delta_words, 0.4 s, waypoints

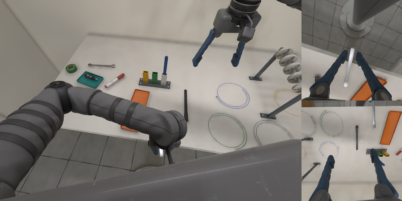R 226 333 378, 0 100 0, -100 0 0, 124. L 44 593 140, 0 100 0, -100 0 -4, 30. Camera 613, 0 84 54, 100 0 0

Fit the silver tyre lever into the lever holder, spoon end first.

L down 17 away 2 tipaway 0
